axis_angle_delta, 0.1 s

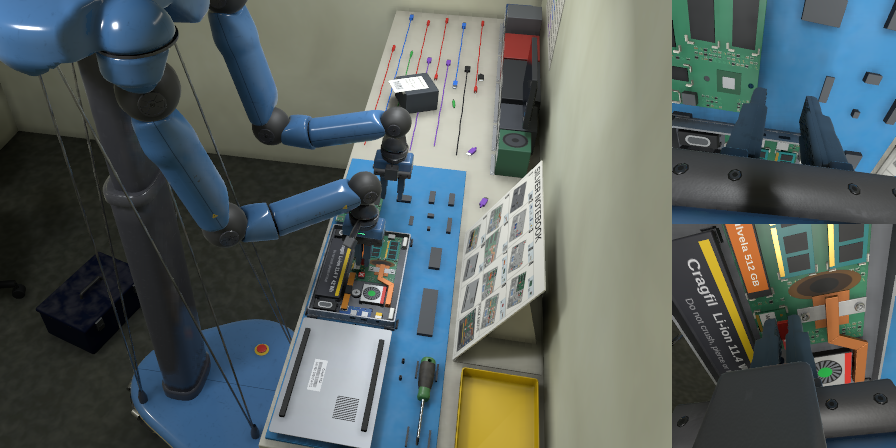R 437 -4 55, 0 0 -100, 100 -2 0, 10. L 476 214 91, 0 0 -100, 100 -1 0, 32. Base. Camera 618 -1194 1259, -15 73 -67, 98 19 -1

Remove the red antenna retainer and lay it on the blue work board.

right position: 2.6 -1.1 0.6; rotation: 0.00 0.00 -1.00 10.0; gripper: 0.8
left position: 0.0 0.0 0.0
base: 0.0 0.0 0.0
